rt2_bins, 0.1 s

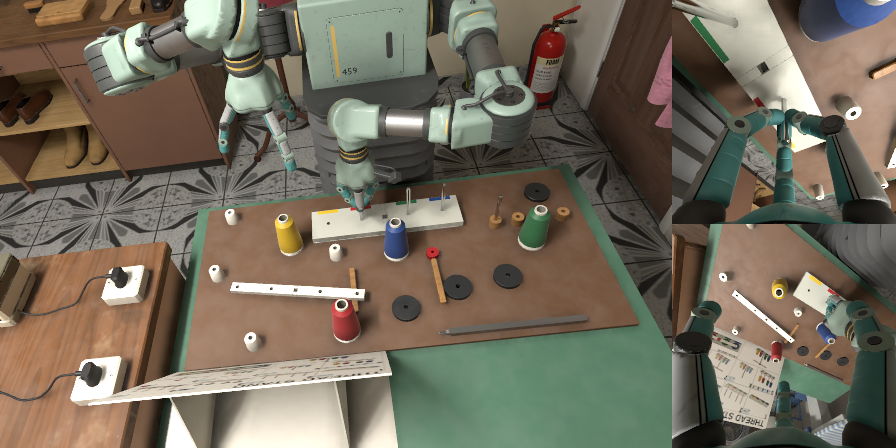R 400 -210 338, 0 0 -100, 0 100 0, 142, tips 0 -82 147, 71 41 147, -71 41 147. L 350 -59 82, 0 -1 -100, 100 0 0, 1, tips 0 9 146, 7 -4 145, -8 -4 145. Base. Camera 1073 -63 878, -64 -5 -76, 6 99 -12

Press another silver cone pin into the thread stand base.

0 128 128 128 128 128 128 0 128 128 128 128 128 128 128 128 128 128 128 131 128 128 128 235 128 128 128 128 128 128 128 128 128 128 128 128
